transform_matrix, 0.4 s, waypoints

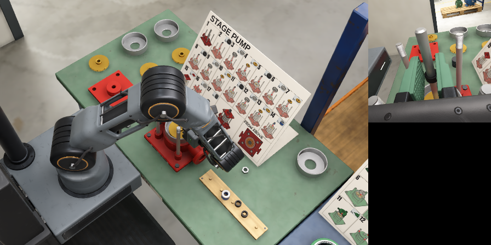R 375 -61 181, 0 100 -1, 100 0 1, 19. Base. Camera -99 -590 1254, 36 39 -85, 76 -65 2
matrix: -0.009 1.000 0.000 0.375 0.010 0.000 1.000 -0.061 1.000 0.009 -0.010 0.181; gripper: 0.019
base: 0.000 0.000 0.000

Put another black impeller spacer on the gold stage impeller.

matrix: -0.009 1.000 0.002 0.376 0.016 -0.002 1.000 -0.061 1.000 0.009 -0.016 0.116; gripper: 0.015
